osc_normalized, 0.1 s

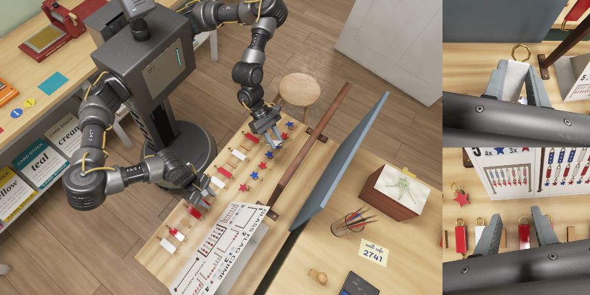R 557 -281 138, 50 8 -86, 15 -99 0, 42. L 651 20 260, 75 -20 -63, -26 -97 0, 27. Base. Camera 767 -461 1143, -28 35 -90, 80 59 -2

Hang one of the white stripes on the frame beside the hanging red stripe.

[-0.045, -0.085, -0.112, -0.003, 0.091, -0.042, 0.23, 0.082, -0.080, 0.088, -0.023, -0.094, -0.022, 0.62, 0.000, 0.000, 0.000]
